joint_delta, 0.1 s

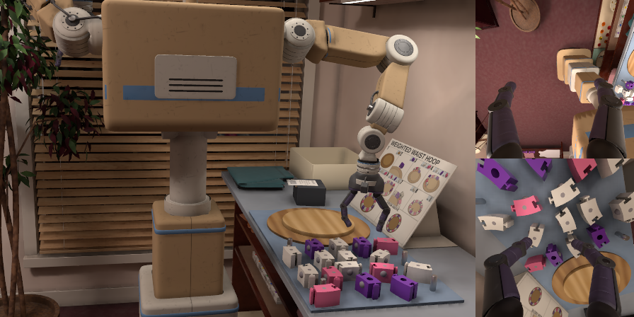R joints -32 88 -95 118 41 -24 13, -103 -467 898, 0 0 -100, 54 84 0, 65, tips 0 -46 146, 0 36 147. L joints 147 40 -112 121 -84 44 -105, 297 279 1289, 0 0 -100, 0 -100 0, 126, tips 0 75 146, 0 -74 147. Torso joints 664. Base. Camera -1326 162 1390, 95 -21 -23, -21 -98 4

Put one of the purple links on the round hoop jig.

R445425457374588557332488t500508500i500495500 L500499500500500500500500 B500500500
